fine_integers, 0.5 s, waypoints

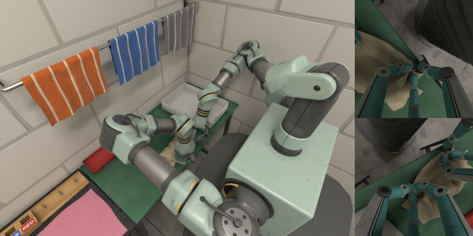R 371 -149 847, 1 34 -94, 82 54 20, 1, tips 0 -9 143, 8 3 143, -8 3 143. L 344 -33 833, -5 0 -100, -99 12 5, 15, tips 0 17 146, 14 -7 145, -11 -6 145. Base. Camera 49 362 1625, 45 -53 -72, -78 -62 -3
37103,-14935,84662,-13589,-26194,-4640,146,0,-944,14329,816,256,14258,-772,274,14263,34432,-3333,83346,20586,-23272,-568,1451,0,1742,14623,1390,-658,14452,-1140,-616,14456,0,0,0

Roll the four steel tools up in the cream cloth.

37144,-14959,84653,-13584,-26189,-4637,2691,0,1369,12740,-2282,-1253,11558,2150,-1240,11681,34580,-3248,83035,20601,-23273,-656,0,0,-444,13565,-969,512,13037,1141,680,12956,1,-2,2
